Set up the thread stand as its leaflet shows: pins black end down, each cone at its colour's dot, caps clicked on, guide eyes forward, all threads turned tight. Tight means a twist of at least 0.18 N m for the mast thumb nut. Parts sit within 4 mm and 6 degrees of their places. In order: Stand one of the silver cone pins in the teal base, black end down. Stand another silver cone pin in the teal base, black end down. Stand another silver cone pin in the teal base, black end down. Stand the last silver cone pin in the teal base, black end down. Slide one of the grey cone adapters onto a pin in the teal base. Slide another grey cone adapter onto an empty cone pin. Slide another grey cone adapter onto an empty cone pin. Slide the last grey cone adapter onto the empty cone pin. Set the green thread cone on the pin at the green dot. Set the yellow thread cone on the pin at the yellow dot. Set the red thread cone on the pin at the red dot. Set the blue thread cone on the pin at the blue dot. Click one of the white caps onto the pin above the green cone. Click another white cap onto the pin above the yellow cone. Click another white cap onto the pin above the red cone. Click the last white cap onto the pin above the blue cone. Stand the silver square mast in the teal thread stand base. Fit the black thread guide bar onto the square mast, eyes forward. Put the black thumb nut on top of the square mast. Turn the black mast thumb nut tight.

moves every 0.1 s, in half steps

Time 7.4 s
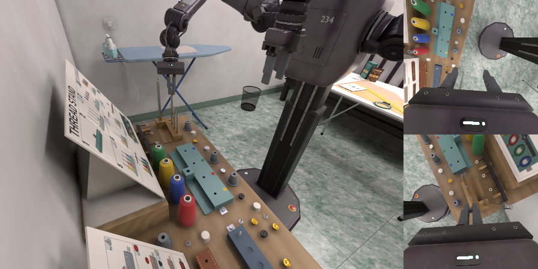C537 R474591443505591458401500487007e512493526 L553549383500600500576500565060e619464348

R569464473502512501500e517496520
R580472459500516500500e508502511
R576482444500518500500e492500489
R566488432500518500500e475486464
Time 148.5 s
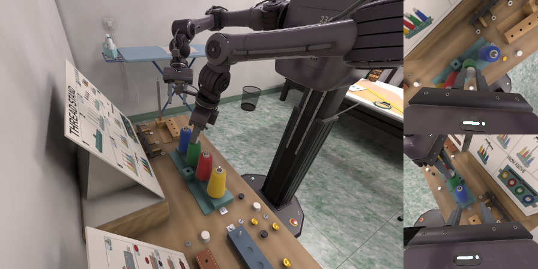C537 R482588415501574433400500498043e518528525 L500600378480598505527500596024e570510332

L507524496
L507514496
L507506496
L507500497
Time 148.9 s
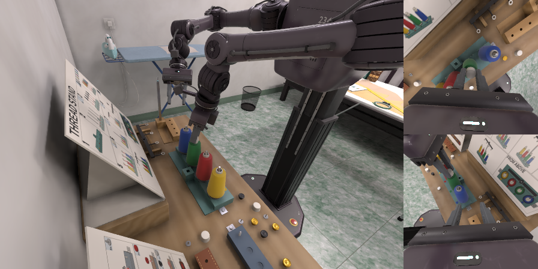C537 R481588414501574433400500498043e518528525 L500600378481598506527500596024e570510331

hold
L506498499
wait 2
L502498499500500500515
hold
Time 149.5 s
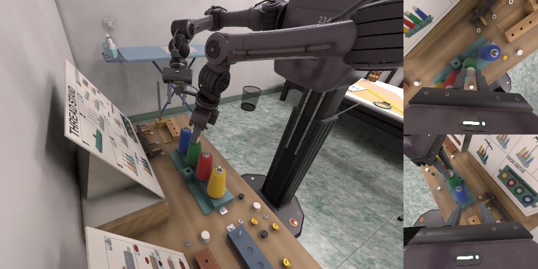C537 R481588414501574433400500498043e518528526 L500600378481598505527500596024e570509331

hold
hold
hold
hold
L504496499
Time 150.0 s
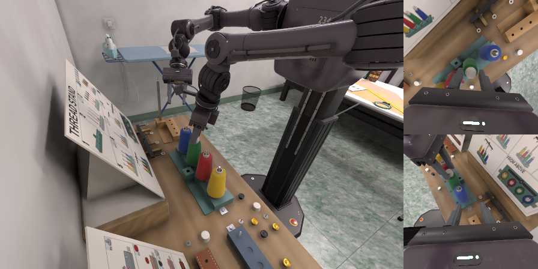C537 R481588414501574433400500498043e518528526 L500600377481598505527500596039e570509331

L504480499
L502462499
L504454491500504500500
L507456479500506500500e512472493
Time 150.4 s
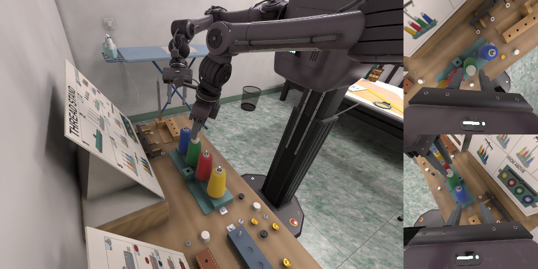C537 R481588414501574433400500498043e518528526 L500594377481598505528500596039e572506330

L510470459500508500500
L512488439500510500500
L517508422500514500500
L517520410500518500500
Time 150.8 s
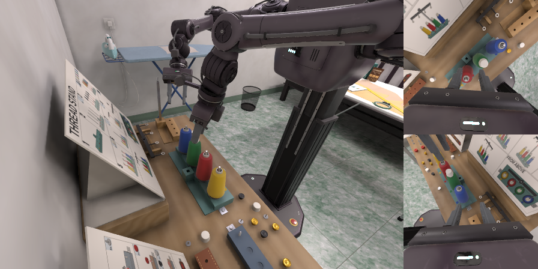C537 R481588414501574433400500498043e518528526 L502590367481598507535500594039e578503324

L518530406502520500500
L518534406500522502500e534512471
L520538408500522502500e528510478
L517540410500522500500e523510483
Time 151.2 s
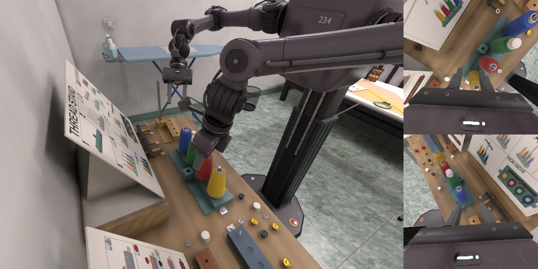C537 R481588414501574433400500498043e518528526 L506598344482598510551500586039e587506317

L519544410500522500500
L517546412500522500500
L516552415500520500500
L516556424500518502500
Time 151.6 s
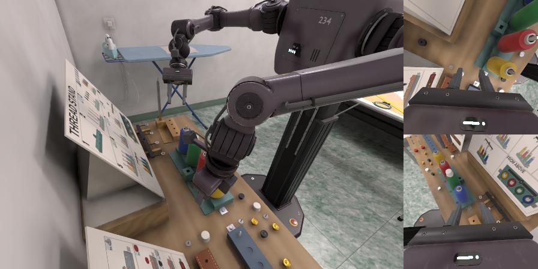C537 R481588414501574433400500498043e518528526 L509609324485598514564499577039e589510314

L514558440500516502500
L511554455500512500500
L506540477500508500500
L504526493
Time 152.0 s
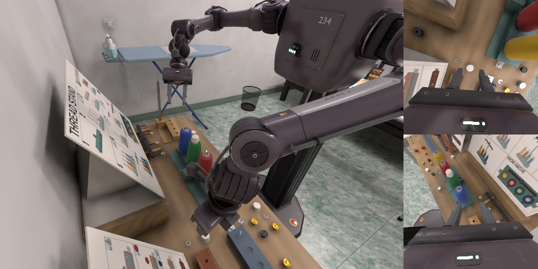C537 R481588414501574433400500498043e518528526 L511620314486598516571499570039e588516315

L502514499
L502506500500500502500
L502502500
hold
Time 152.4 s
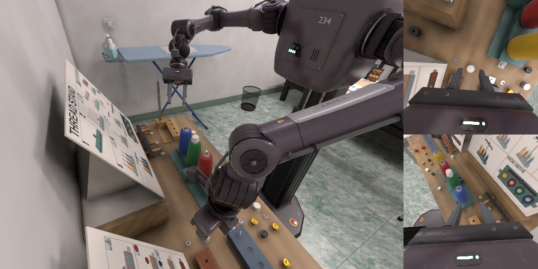C537 R481588414501574433400500498043e518528526 L511623314485598515572500570039e587518315

hold
hold
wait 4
L501514502500502500500
L501530502
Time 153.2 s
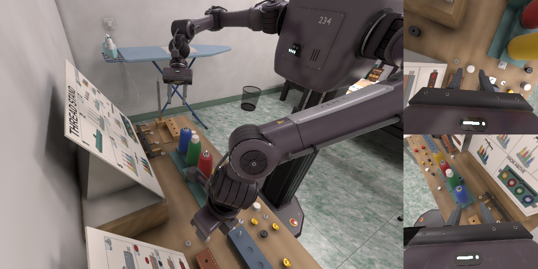C537 R482588414501574433400500498043e518528526 L511624314485598515572500569039e587518315

L504538501e482520514
L502536500
L502532500
L504526501
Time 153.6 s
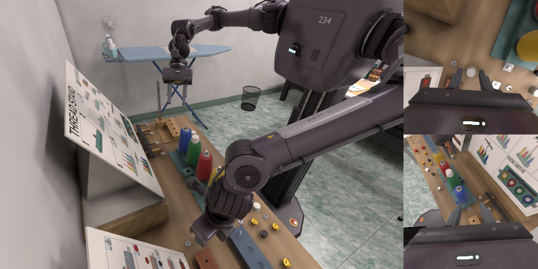C537 R481588414501574433400500498043e518528526 L511632314485598516572500569039e584523318

L504512501
hold
hold
L502498500500500500461
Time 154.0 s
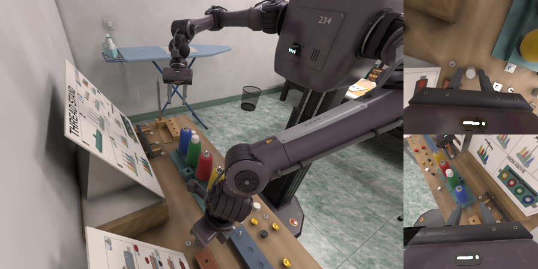C537 R481588414501574433400500498043e518528526 L511634314485598515572500569039e584524318

hold
hold
hold
hold
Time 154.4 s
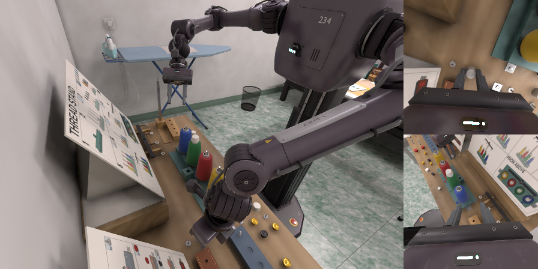C537 R481588414501574433400500498043e518528526 L511634314486598515572500569024e584524318

hold
L504494501
L502478500
L502458500
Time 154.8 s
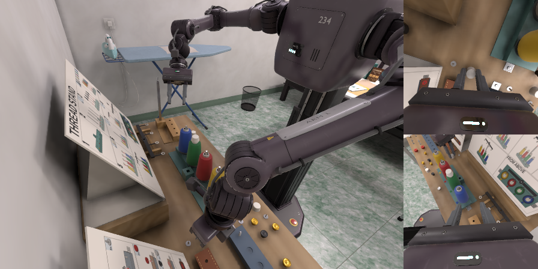C537 R481588414501574433400500498043e518528526 L510631314485598515572500569023e585523317

L506438510
L507422522
L510412535
L512412546e518448492
